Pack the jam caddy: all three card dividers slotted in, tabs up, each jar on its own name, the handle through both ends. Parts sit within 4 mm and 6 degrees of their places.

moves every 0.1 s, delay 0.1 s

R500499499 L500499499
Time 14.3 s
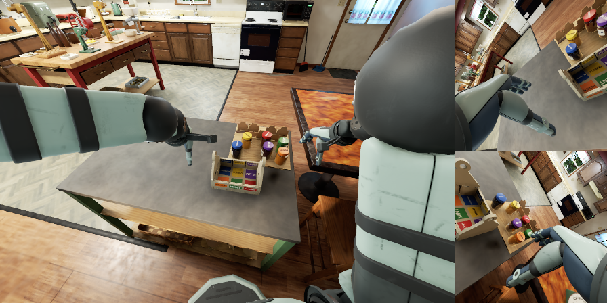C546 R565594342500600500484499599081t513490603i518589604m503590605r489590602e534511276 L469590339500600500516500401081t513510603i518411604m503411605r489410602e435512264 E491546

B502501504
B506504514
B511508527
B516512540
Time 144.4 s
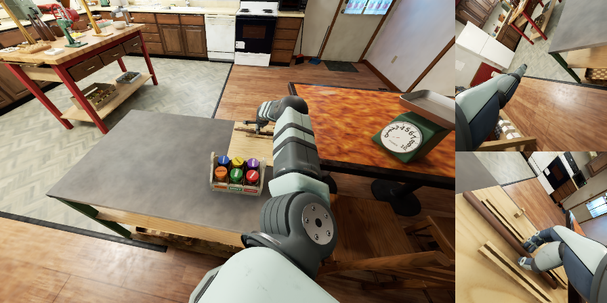C548 R542654430500600500521500598015t513526605i520553605m505553605r492534556e544565347 L362590232501600500577499436024t546413563i522382585m503371585r485378582e409538155 E450548

Rt500505500i500495500m500496500
R500499499t500500499i500499500m500495500
Rt500505498i499498499m500499499r500500499
Rt500508497i499497498m500499498r500500497
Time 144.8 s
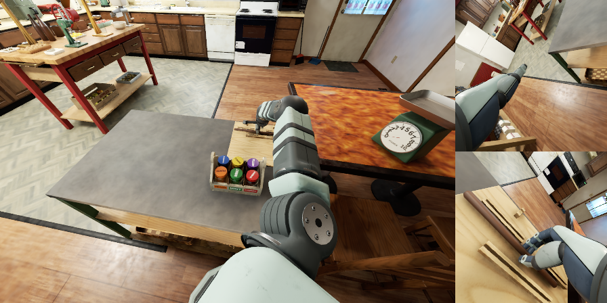C548 R542654430500600500521500598011t513526605i521551606m505550606r492534556e544565347 L362590232501600500577499436024t546413563i522382585m503371585r485378582e409538155 E450548

Ri499497499m500500499
Rm500498499
Rm500497499r500500498
Rt501506499r500500498
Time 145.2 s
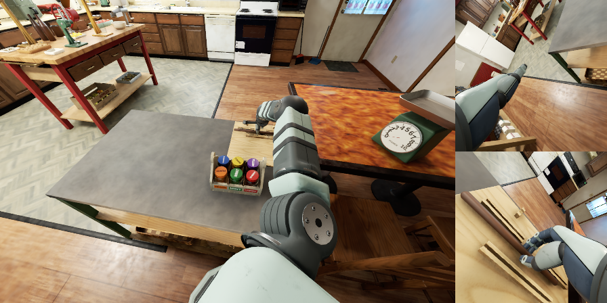C548 R542654430500600500521500598010t512529604i520551606m505552605r492534553e544565347 L362590232501600500577499436024t546413563i522382585m503371585r485378582e409538155 E450548

hold
R500498499r500500498 L500500500
R500492499 L500501507503498497500e495502505
R500484499 L501502516507496494500e490506508
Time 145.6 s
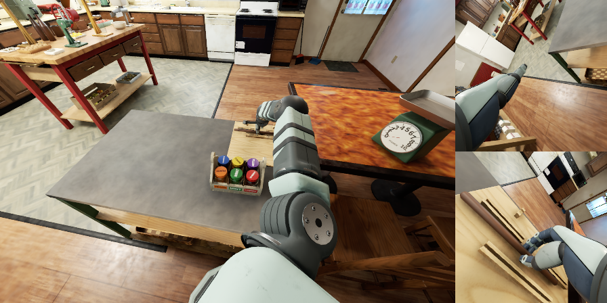C548 R542653430500600500521500598010t512528605i520551606m506552605r492534551e544564346 L362590232501600500577499436024t546413563i522382585m503371585r485378582e408539156 E450548

R499478497 L500504523510494492500e486510511
R495475495t502506498r500501499 L500505527511493490500e487508513
R482479485501497500500 L500506528512492489500
R467485475501493500500 L500505529512492489500
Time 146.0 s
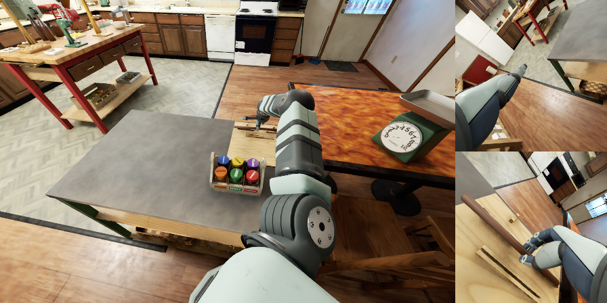C548 R540644428500600500520500598010t513529605i520551606m506552605r492534550e546556344 L362591244514598515582497443024t547413563i522382585m503371585r485378582e403541161 E450548

R460487470501492501500 L500505529512492490500
R459487469501492501500 L500506529513493490500
R459488469501492500500 L501506529513493489500
R458488469501492500500 L501505529512492489500
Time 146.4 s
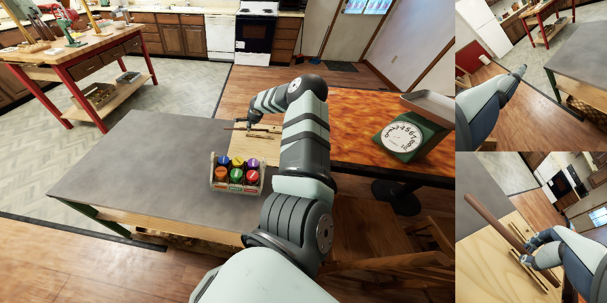C548 R523639416499600502509498600010t513528604i520551606m506552605r492535549e546546340 L363594258526590535588493453024t547413563i522382585m503371585r485378582e399543167 E450548

R458488469501492501500 L501506529512492489500
R459488470502492501500 L501506530512492490500
R460489470502492501500e487488497 L501506529512492490500
R459488470501492501500e485489497 L502506529512492489500
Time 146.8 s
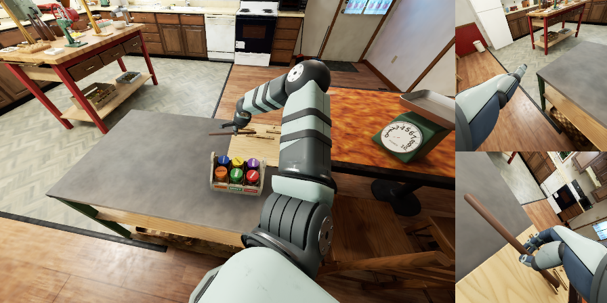C548 R504634403498600505496495600010t513528604i520551606m506552605r492535549e542539338 L363596272535577554591486462024t547413563i522382585m503371585r485378582e395546173 E450548

R459488470501493500500e480489496 L502506529512492489500
R459489469501493500500 L501506530513492490500
R459488470501492501500 L501506530513492490500
R459488470501492501500 L502506529512493490500
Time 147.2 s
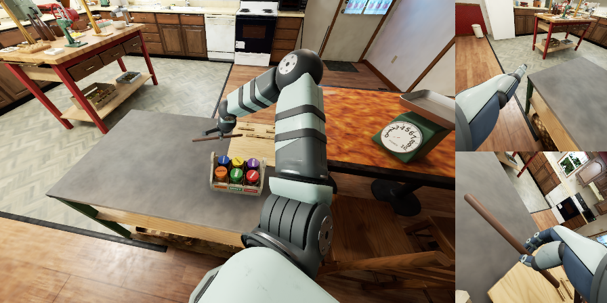C548 R486629390497600506485493599010t513528604i520551606m506552605r492535549e533533336 L364598286538559571592477469024t547413563i522382585m503371585r485378582e392551180 E450548

R459489470501492501500t500506499i500496499 L503506530512493489500
R459488470501492500500 L502506530512492489500
R459488470501492500500 L502506530512492490500
R460489470501492501500 L502506529512492490500
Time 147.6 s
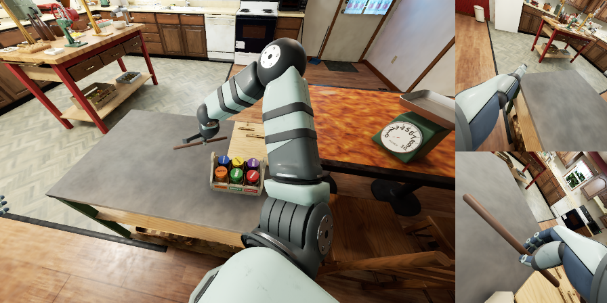C548 R467624377495600507473491596010t513528605i520551606m506552605r492535549e520528331 L364601300537539584591467475024t547413563i522382585m503371585r485378582e389557189 E450548

R460489470502492501500 L502505524510493491500
R459488471502492501500 L502503518507495494500
R459488470501492501500 L502501509504497497500
R459488470501492501500e473498486 L502500502
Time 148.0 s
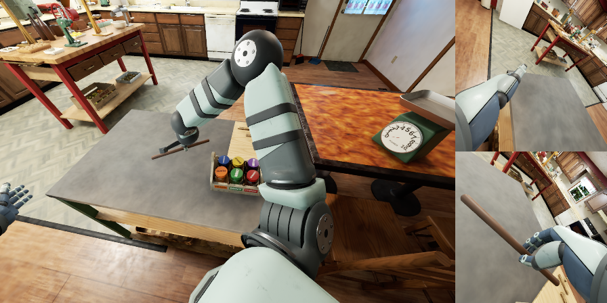C548 R449620364493599509461489592010t513528605i521551606m506552605r492535549e508525324 L365603310533524591589459478024t547413563i522382585m503371585r485378582e388561195 E450548

R459488470501492501500e473499486
R459488471502492501500e473500484
R460488471502492501500
R460489470501492501500
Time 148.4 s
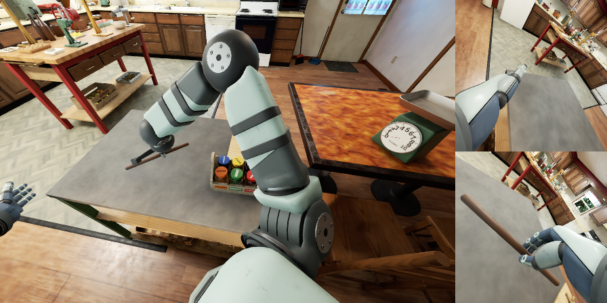C548 R430615351491599510451486586010t513528605i521551606m506552605r492535549e497524317 L365603311533523592589459479024t547413563i522382585m503371585r485378582e388561196 E450548

R459488470501492501500
R459488471501492500500
R460488471502492500500
R460489471502492501500
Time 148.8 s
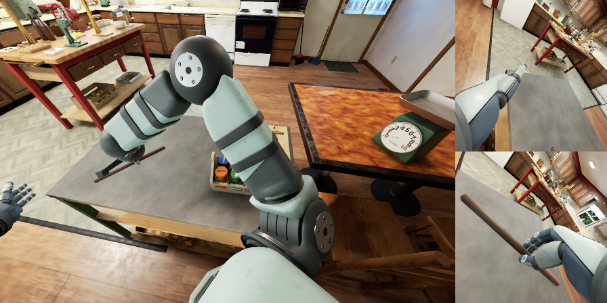C548 R412610338490599511441485579010t513528605i521551606m506552605r492535549e486525308 L365603311533523591589459479024t547413563i522382585m503371585r485378582e388561196 E450548

R462489472501493501500
R465489474501493501500
R474492481501495501500
R483495487500497501500
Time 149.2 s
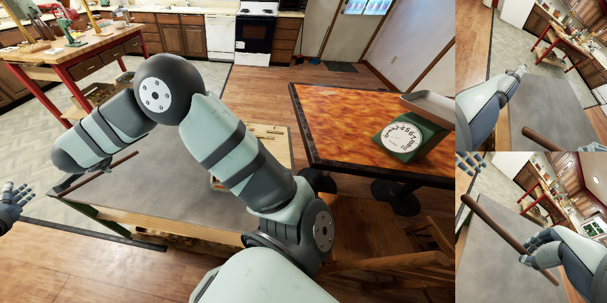C548 R396606326488599512433483572010t513528605i521551606m506552605r492535549e478528300 L365603311533523591589459479024t547413563i522382585m503371585r485378582e389561196 E450548

R493497494500498501500
hold
hold
hold
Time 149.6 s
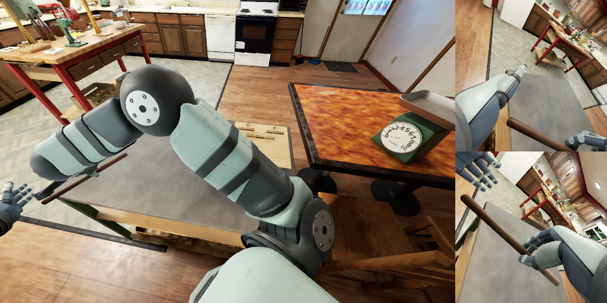C548 R392605324487598512431483570010t513528605i521551606m506552605r492535549e477529299 L365603311533523591589459478024t547413563i522382585m503371585r485378582e389561196 E450548

hold
hold
R502499501
R503499502t502506498
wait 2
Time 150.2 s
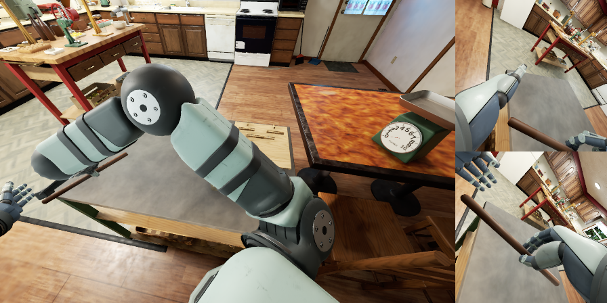C548 R392605324487598512431482570010t513528605i521551606m506552605r492535549e478529299 L365603311533523591589459478024t547413563i522382585m503371585r485378582e389561196 E450548

hold
B500501498
B501504492
B502510482
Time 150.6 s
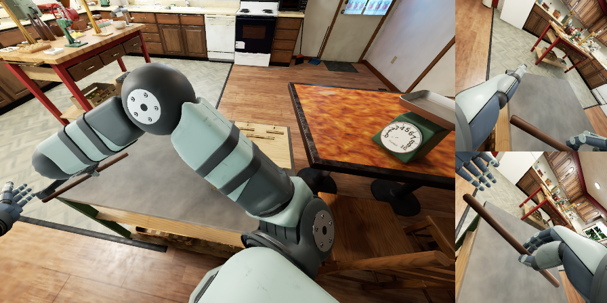C548 R392605324487598512431482570010t514528605i521551606m506551605r492535549e478529299 L365603310533523591589459478024t547413563i522382585m503371585r485378582e388561196 E450548

B503515471
R500500499 B503520461
B504525452
B506529444
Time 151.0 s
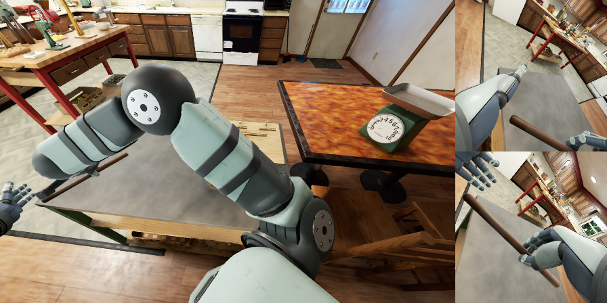C548 R392606324487598512431482570010t514528605i521551606m506551605r492535549e478529298 L365603310533523591589459479024t547413563i522382585m503371585r485378582e387561197 E450548

B507532438
B508535432
B508537427
B509539423
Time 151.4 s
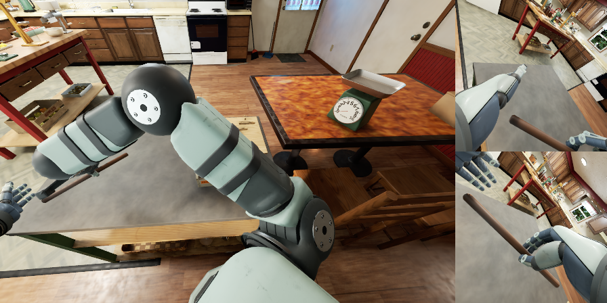C548 R392605324487598512431482570010t514528605i521551606m506551605r492535549e478529299 L365603311533523591589459478024t547413563i522382585m503371585r485378582e386561198 E450548

B509540422
B509540421
B509539422
B509539424
